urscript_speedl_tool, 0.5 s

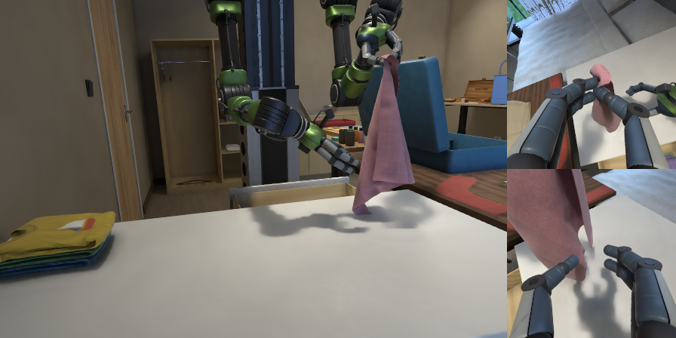R 237 186 787, 78 56 -27, -33 0 -94, 36, tips 0 -27 145, 12 26 147, -12 26 147. L 336 -55 823, 10 61 -79, -94 31 13, 0, tips 0 11 144, 12 1 146, -12 0 145. Base. Camera 1149, -1 24 97, 100 4 0

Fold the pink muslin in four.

speedl(in_tool([0.026, -0.004, 0.105, -0.05, -0.01, 0.04]), a=5) # right
rq_move(183) # right
set_thumb([0.000, 0.000, 0.000]) # right
set_index([0.000, 0.000, 0.000]) # right
set_middle([0.000, 0.000, 0.000]) # right
speedl(in_tool([0.000, 0.000, 0.000, 0.00, 0.00, 0.00]), a=5) # left
rq_move(254) # left
set_thumb([0.000, 0.000, 0.000]) # left
set_index([0.000, 0.000, 0.000]) # left
set_middle([0.000, 0.000, 0.000]) # left
set_base([0.000, 0.000, 0.000])
